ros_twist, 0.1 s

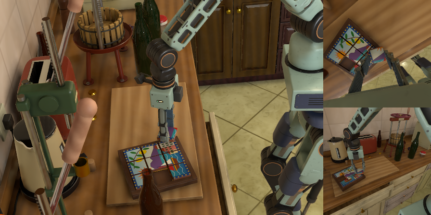R 477 254 98, 2 -6 -100, -19 -98 6, 51. Base. Camera 324 1401 1100, 11 -78 -62, -99 -8 -7

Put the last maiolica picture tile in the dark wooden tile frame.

twist: {linear: {x: 0.016, y: 0.220, z: 0.008}, angular: {x: -0.09, y: 0.05, z: 0.91}}
gripper: {position: 0.044}
cmd_vel: {linear: {x: 0.000, y: 0.000}, angular: {z: 0.00}}
